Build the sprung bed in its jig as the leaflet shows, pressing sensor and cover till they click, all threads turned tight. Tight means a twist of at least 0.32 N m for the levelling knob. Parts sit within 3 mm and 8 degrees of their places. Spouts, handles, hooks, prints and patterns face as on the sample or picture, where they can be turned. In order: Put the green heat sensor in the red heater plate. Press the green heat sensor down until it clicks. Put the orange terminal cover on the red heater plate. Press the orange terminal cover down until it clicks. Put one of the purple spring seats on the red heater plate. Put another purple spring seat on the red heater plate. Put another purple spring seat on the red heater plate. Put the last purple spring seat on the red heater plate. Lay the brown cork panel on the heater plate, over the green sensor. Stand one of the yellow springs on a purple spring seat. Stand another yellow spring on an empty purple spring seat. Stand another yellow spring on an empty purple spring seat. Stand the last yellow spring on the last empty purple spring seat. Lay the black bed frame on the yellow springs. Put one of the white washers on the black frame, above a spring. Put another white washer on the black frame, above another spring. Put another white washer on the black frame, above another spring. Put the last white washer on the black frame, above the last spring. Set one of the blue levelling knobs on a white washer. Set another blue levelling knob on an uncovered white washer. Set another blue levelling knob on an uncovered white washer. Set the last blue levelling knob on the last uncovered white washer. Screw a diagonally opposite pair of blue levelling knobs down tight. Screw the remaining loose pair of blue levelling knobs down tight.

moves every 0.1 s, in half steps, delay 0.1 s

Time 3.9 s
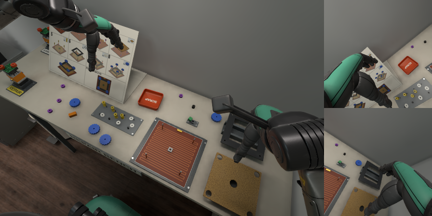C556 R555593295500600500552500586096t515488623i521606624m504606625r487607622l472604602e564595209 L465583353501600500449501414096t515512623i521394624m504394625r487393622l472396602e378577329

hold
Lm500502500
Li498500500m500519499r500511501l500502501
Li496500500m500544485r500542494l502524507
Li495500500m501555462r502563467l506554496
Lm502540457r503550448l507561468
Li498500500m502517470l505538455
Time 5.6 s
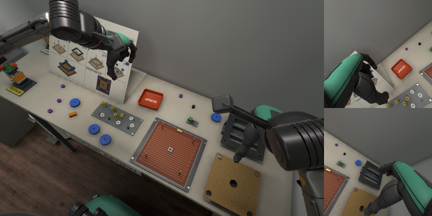C556 R555593295500600500552500586096t515488623i521606624m504606625r487607622l472604602e564595209 L478594350501600500448500415040t515493621i516420613m506456574r490460566l479461560e385580331

L566556486t501490489i501510498
L566556486501502499500t501489495i500506500e547514503
L566556488t501490498i500505500
L566554488501502499500t500497499i500503499
L564556487500502500500
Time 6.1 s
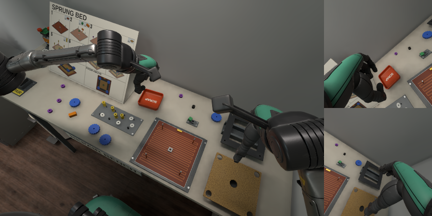C556 R555593295500600500552500586096t515488623i521606624m504606625r487607622l472604602e564595209 L496609347500600500447500415017t517476607i517431608m506457574r490460566l479461560e399584332

L564554487t500501500
L567556487t501497500i500501500
L567556487501502499500t501496500
L566556488t500498499i500503499r500500499l500500499
L564554487501502499500t500494498i501508497m500500497r500500497l500500498e556514484
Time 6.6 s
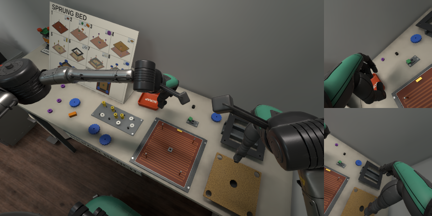C556 R555593295500600500552500586096t515488623i521606624m504606625r487607622l472604602e564595209 L514625344500600500445500416014t517474606i517433607m506457574r490460566l479461560e414590330

L564554487t500499500i500501500m500500499r500501500l501500500
L566554488500502497500i499497501m500500501r500500501
L564554490l500500501
L554546491
L541534492
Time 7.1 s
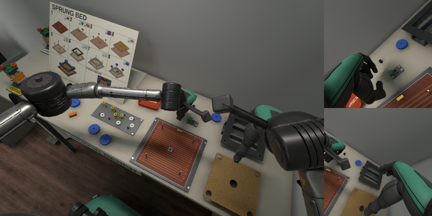C556 R555593295500600500552500586096t515488623i521606624m504606625r487607622l472604602e564595209 L531639341501600500444500417013t517473606i517433607m506457574r490460566l479461560e430595324

L524518494500502500500
L509506497
L500500500501500499500
hold
L500500500
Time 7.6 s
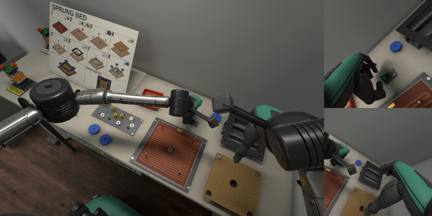C556 R555593295500600500551500586096t515488623i521606624m504606625r487607622l472604602e564595209 L536643340501600500444501417013t517473606i517433607m506457574r490460566l478461560e435597321

L501506501500498500500
L503514503500496500500
L503520503500496500500
L503526503500496500500
L501524501
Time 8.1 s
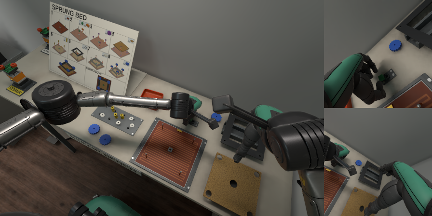C556 R555593295499600500552500586096t515488623i521606624m504606625r487607622l472604602e564595209 L536646340501600500446501416013t517473606i517433607m506457574r490460566l478461560e436598320

L500520500
L500512500
hold
hold
Lt500497500i500503500
Lt500495500i500505500
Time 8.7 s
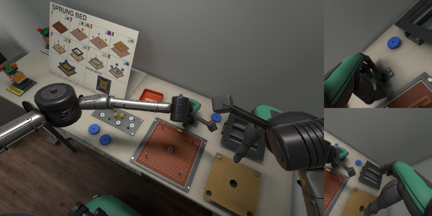C556 R555593295500600500552500586096t515488623i521606624m504606625r487607622l472604602e564595209 L536650341501600500446501416013t517473606i517433607m506457574r490460566l478461560e437600319

hold
Li500505500
Li500505500
Lt500499500i500505500
Lt500498500i500505500
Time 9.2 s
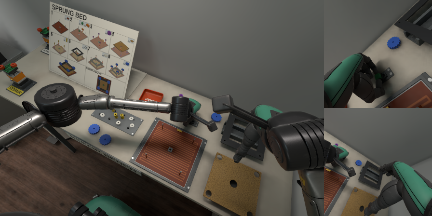C556 R555593295499600500552500586096t515488623i521606624m504606625r487607622l472604602e564595209 L536650341501600500446501416005t517468606i518440608m506457574r490460566l478461560e437600319

Lt500501500i500501500
Lt501498499i501502498m500500499r500500499l500500499
Lt501496498i501504497m500500497r500500497l501500497
Lt501494497i501505497
Li501506497m500500497r500500497l501499497
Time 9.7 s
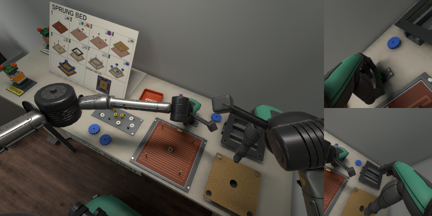C556 R555593295499600500552500586096t515488623i521606624m504606625r487607622l472604602e564595209 L536650341501600500446501416003t518467606i519442608m506457573r490460565l479461558e437600319

Lt500494498m500500497r500500497l501500498
Li501507497m500500497r500500497l500500498
Lm500500497r500500497l500500498
L499496499m500500497r500500497l500500498
L497480497e498484504
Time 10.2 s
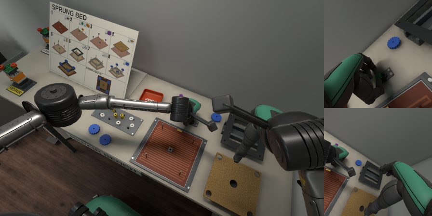C556 R555593295500600500552500586096t515488623i521606624m504606625r487607622l472604602e564595209 L536650341501600500446501416002t518466606i518442608m506456568r491460560l479460555e437600319

L492468488500498500500m500500497r500499498l500499498
R499498499 L473476459499494499500
L453492429500492497500
L443502411500490497500m500499498r499499499l500499499
L438504407499488499500e470510514
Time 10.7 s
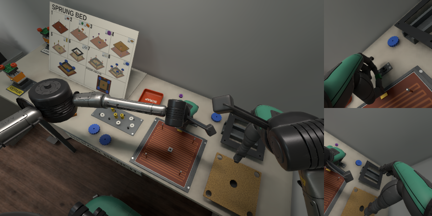C556 R555593295499600500551500586096t515488623i521606624m504606625r487607622l472604602e564595209 L531645333502600500449501414002t518466606i518442608m506456564r491459557l479459552e432599322

L441504410497488500500e478508509
L448502420499490499500r500499499e486510505
L461502438499494499500e490510501
L472504458499496501500e497508500
L487502480e501504499
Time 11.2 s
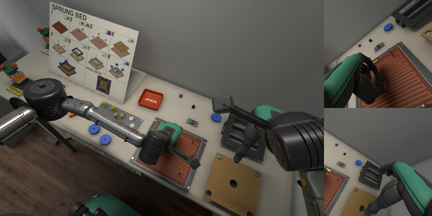C556 R555593295499600500552500586096t515488623i521606624m504606625r487607622l472604602e564595209 L517646311505600500457502410003t518466606i518442608m506455563r490458556l478458551e426602324

L496502493e501502499
hold
hold
L499500499499500499500
L500502500499502496500
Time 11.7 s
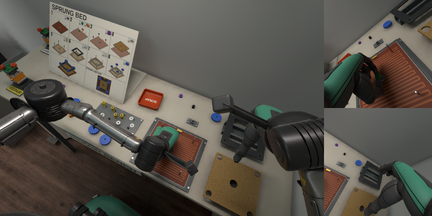C556 R555593295499600500552500586096t515488623i521606624m504606625r487607622l472604602e564595209 L516647309504600500458501409003t518466606i518442608m506455563r490458556l478458551e426602324

L501504499500502494500
L500506500
L500506500500500497500
L500508500
L500508500
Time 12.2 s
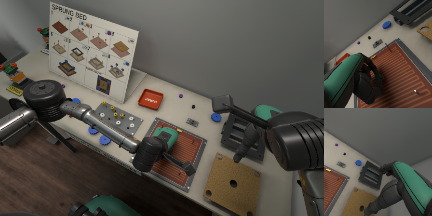C556 R555593295499600500552500586096t515488623i521606624m504606625r487607622l472604602e564595209 L516648309507600499457503410003t518466606i518442608m506455563r490458556l478458551e425603325

hold
L500498500
hold
hold
hold
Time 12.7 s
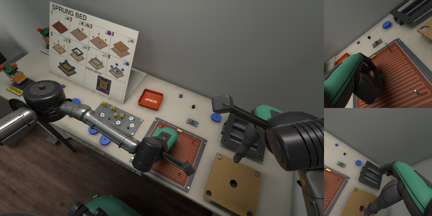C556 R555593295499600500552500586096t515488623i521606624m504606625r487607622l472604602e564595209 L516648309508600499457503410003t517466606i518442608m506455563r490458556l478458551e425604325

hold
hold
L500492497503500503500
L500486497504498504500
L500488500504498504500
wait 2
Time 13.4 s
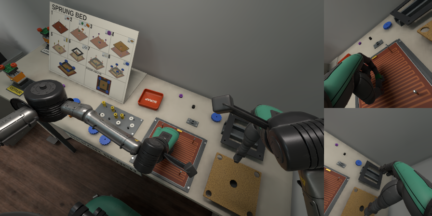C556 R555593295500600500552500586096t515488623i521606624m504606625r487607622l472604602e564595209 L516647308505600502458504409003t517466606i518442608m506455563r490458556l478458551e426603324

hold
L500502500499500499500
L500506500499502499500
L499510501499502499500
L499512501
L500508500
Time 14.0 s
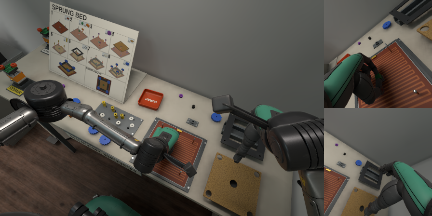C556 R555593295499600500552500586096t515488623i521606624m504606625r487607622l472604602e564595209 L516648309506600501457503410003t517466606i518442608m506455563r490458556l478458551e426603324

L500504500
hold
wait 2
Lt500497499i500504498
Lt499500500i500501500
Lt500501500i500499500
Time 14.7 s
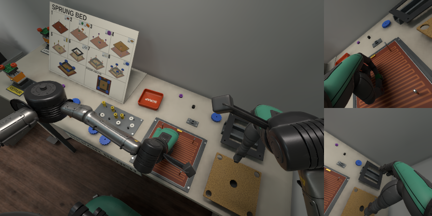C556 R555593295500600500552500586096t515488623i521606624m504606625r487607622l472604602e564595209 L516649309506600501457503410003t517466606i518442608m506455563r490458556l478458551e426604324

Lt500502500i500498500
Lt501503500i500498500
Lt500503500i499497500
Li499496500m500501502r500501502l500501501
Lt500499500i500497499m500501506r500501504l501502503
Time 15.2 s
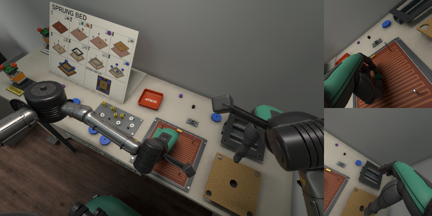C556 R555593295500600500552500586096t515488623i521606624m504606625r487607622l472604602e564595209 L516649309506600501457503410008t517470606i518439609m506455563r490458556l478458551e426604324

L499496499t500499500i500499499m500501508l500502506
L500490497498500504500r500501506
L503484497498500507500m500500505l500500502
L503484497500500508500r500501505l501500502
L502488496500500506500r500500502
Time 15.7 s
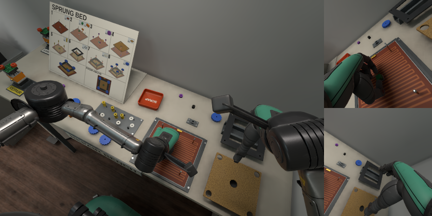C556 R555592295500600500552500586096t515488623i521606624m504606625r487607622l472604602e564595209 L516647308503600500457502410008t517469606i518436608m506457571r490460563l478461557e427603324

Lm500500501r500500502
L500498500499500501500l500500502
Lt500497500i500503500
Lt500495500i500505500m500499501
hold
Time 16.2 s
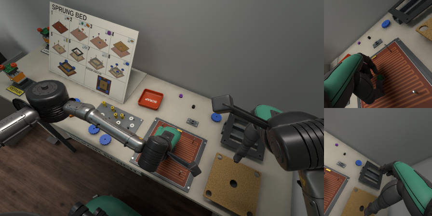C556 R555592295500600500552500586096t515488623i521606624m504606625r487607622l472604602e564595209 L516646308500600499457500410007t517469606i518437608m506457573r490460566l479461560e428602323

Li500505500
Li500503500
Lt500499500
Lt500502500
Lt501498498i501505498m500500499r500500499l500500499
Lt500499500i500501500m499500500r499500500l501500500
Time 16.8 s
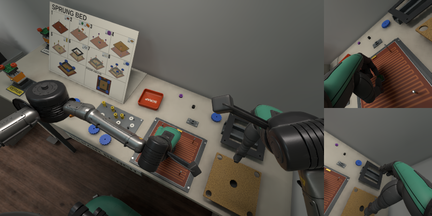C556 R555593295500600500552500586096t515488623i521606624m504606625r487607622l472604602e564595209 L516646308500600500457500410000t517464606i518443608m507456574r490460566l479461560e428602323

Lt500497499i500503499r500500499l500500499
Lt500499501i500498501m500500501r500500501l500501500
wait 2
L500502500l501500500
L500508500
L499512499r500500499
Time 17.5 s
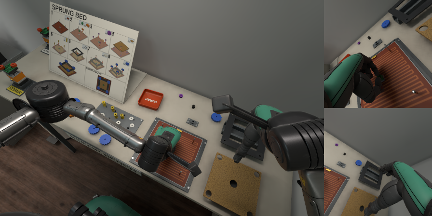C556 R555593295500600500552500586096t515488623i521606624m504606625r487607622l472604602e564595209 L516646308500600500457500410000t518462606i519444608m506456575r490460567l479461559e428602323

L499514499
L499516499i499499500
L499520499i499499501
L500526500
L500530500t500499500i500501501m500500499
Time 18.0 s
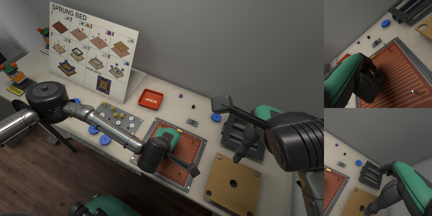C556 R554592295500600500551500586096t515488623i521606624m504606625r487607622l472604602e564595209 L516648308501600500457501410000t517462605i519443606m506456575r490460566l479461559e428603323

L499532499t501494498i501506499m500500497r500500498l500499498
L499534499t502489495i502510496r500500497l500500497
L499534499t503485493i503514494m500500497r500500497l501500497
L497534494t502488495m500500497r500500497l501500497
L499534496t502489496i501511497m500500497r500500497
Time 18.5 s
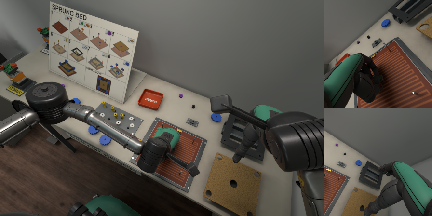C556 R554592295500600500551500586096t515488623i521606624m504606625r487607622l472604602e564595209 L516648309502600500458501409000t517458601i520446603m506456572r490460563l479461557e428604323

Lm500500497r500500497l500500498
Lt503490496i502510497m500500497r500500497l500500498
Lt502491497i501510498m500500497l500499498
Li501509498m500500497r500499498l500499498
L503500500500500503500t502493498i501508499m500500499l500500499
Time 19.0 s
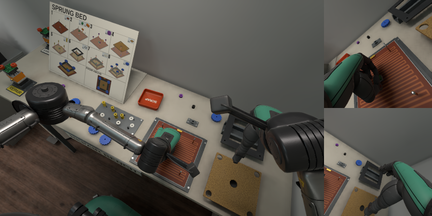C556 R554592295500600500552500586096t515488623i521606624m504606625r487607622l472604602e564595209 L516648308502600500458501409000t517458601i520446602m507456567r490460559l479460553e428604323

L500496497498500504500t501500502i499501502m500500503r500500502l500500502
L499488496t500509505i497492504m500501507r500500504l500501506
L494474497t501512503i498489503m500501508r500500507l500501505
L484454504500504500500t500510502m500500505
L466438513500508500500l500500502
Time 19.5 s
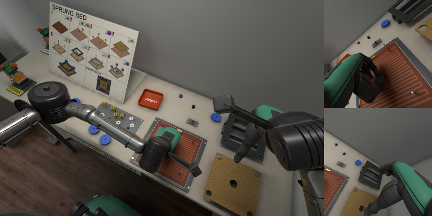C556 R555593295499600500552500586096t515488623i521606624m504606625r487607622l472604602e564595209 L516646308500600500458500409001t518465606i519441607m507457572r491460562l479461557e428603323

L440446523500512500500t499504500i499496500e437474529
L417470531500516500500t499509501i499492500e405482533
L402488536499520501500t499510501i499490500l501500501
L398496537500520503500i499493500
L398496537500520503500t500503499
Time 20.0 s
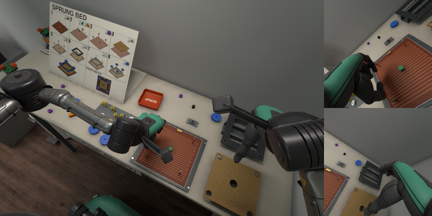C556 R555593295499600500551500586096t515488623i521606624m504606625r487607622l472604602e564595209 L499635314501600500447500415019t517477607i517429608m507457574r491460565l479461559e409598330

L400498536499520501500t500501499
L400498536499520501500e362482481
L400498536499518501500e363476466
L400498536499518501500e365474451
L398498537500520500500
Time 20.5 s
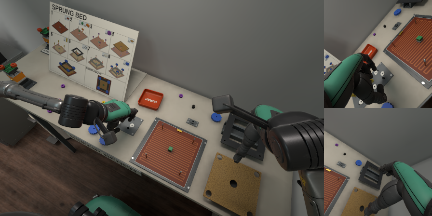C556 R555592295499600500551500586096t515488623i521606624m504606625r487607622l472604602e564595209 L472635324500600500432500426023t517480606i516426608m507457574r491460566l479461559e373595327

L398498537500520500500
L398498537499518501500
L398498537500518503500
L398498537501520501500
L401500537500520500500
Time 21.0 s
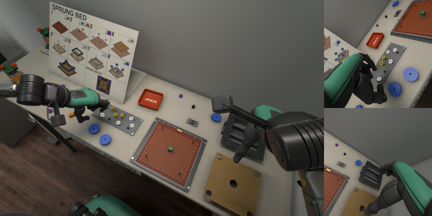C556 R555592295499600500551500586096t515488623i521606624m504606625r487607622l472604602e564595209 L445634334499600500420499440023t517480606i516426608m507457574r491460566l479461559e342587307

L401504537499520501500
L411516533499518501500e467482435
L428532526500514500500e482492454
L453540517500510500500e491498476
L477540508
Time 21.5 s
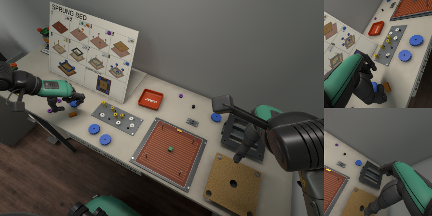C556 R555592295500600500552500586096t515488623i521606624m504606625r487607622l472604602e564595209 L422637343499600501412500453023t517480606i516426608m507457574r491460566l479461559e330580287

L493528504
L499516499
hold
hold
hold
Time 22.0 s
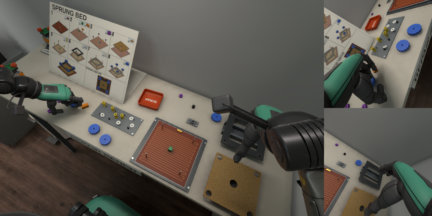C556 R555592295500600500552500586096t515488623i521606624m504606625r487607622l472604602e564595209 L418643344499600500411499455023t517480606i516426608m507457574r491460566l479461559e330580287

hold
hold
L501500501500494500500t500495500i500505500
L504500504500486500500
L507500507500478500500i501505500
